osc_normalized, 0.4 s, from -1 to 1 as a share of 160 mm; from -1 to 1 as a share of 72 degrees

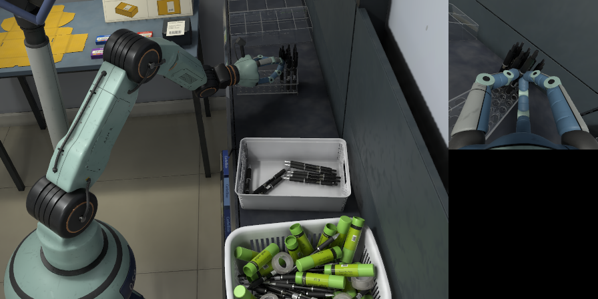R 511 548 107, 89 44 -14, 44 -90 -2, 5, tips 0 -17 146, 6 5 147, -5 4 146. Base. Camera 434 -744 1012, -7 72 -69, 100 1 -8

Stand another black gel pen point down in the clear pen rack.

[0.009, 0.004, -0.056, -0.013, 0.018, 0.000, 1.00, 0.000, 0.000, 0.000, 0.000, 0.000, 0.000, 0.000, 0.000, 0.000, 0.000, 0.000, 0.000]
